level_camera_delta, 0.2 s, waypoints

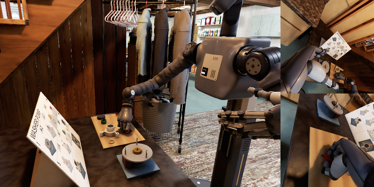R -54 506 911, 0 100 0, -11 0 -99, 7, tips 17 30 106, 18 61 108, 6 43 74, -10 40 66, -21 40 59. L 236 138 398, -50 11 86, 76 -41 50, 96, tips 15 12 123, 21 -106 124, 4 -106 125, -13 -107 122, -28 -104 102. Base. Camera 1281, 1 29 96, 100 -3 0

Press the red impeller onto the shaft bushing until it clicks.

R500500500500500500493t501507497i501494497m500500497r500500497l501500497 L500500500500500500500t500500500 B500500500
